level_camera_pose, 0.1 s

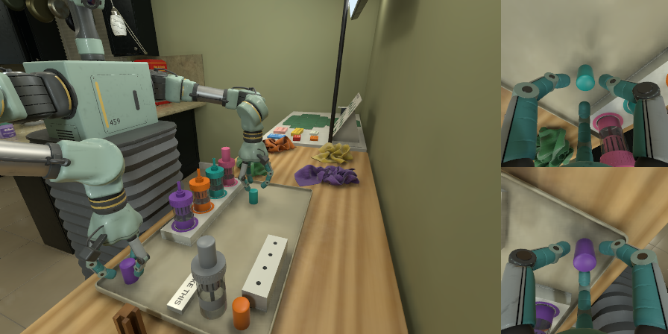R -272 386 379, -1 100 0, -90 0 43, 45, tips 0 -30 146, 27 15 146, -27 15 146. L 4 353 691, 0 100 0, -63 0 -77, 45, tips 0 31 146, 27 -15 147, -26 -15 147. Base. Camera 431, -1 39 92, 100 2 0
R432596345499600500410500543045t500500500i500500500m500500500 L501588423500600500437500423045t500500500i500500500m500500500 B500500500

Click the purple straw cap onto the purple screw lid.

R432596345500600500410500543041t500503500i497498500m503499500 L501589423500600500437500423045
